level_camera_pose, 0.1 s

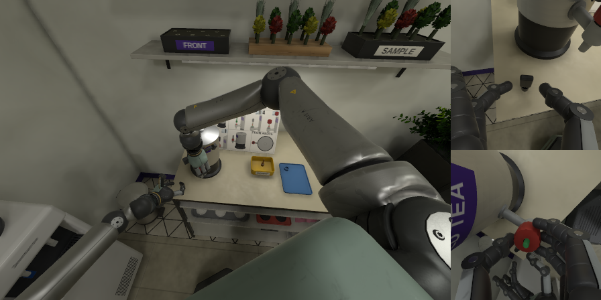R -119 608 451, 1 99 17, 57 13 -81, 33, tips 0 -24 144, 23 18 145, 0 28 146, -23 18 145. L -238 694 405, 27 61 75, 94 -1 -33, 39, tips 0 29 145, 23 -96 135, 0 -28 146, -23 -103 129. Base. Head -25 47. Camera 779, 0 73 68, 100 0 0
R470652363501599517557513419033t500500500i500500500m500500500r500500500 L441674351527561575594499467039t500500500i500500500m500500500r500500500 B500500500 E500500

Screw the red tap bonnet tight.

R471652363500598517512517402019t500512496i500497500m500488498r500499500 Li500496496
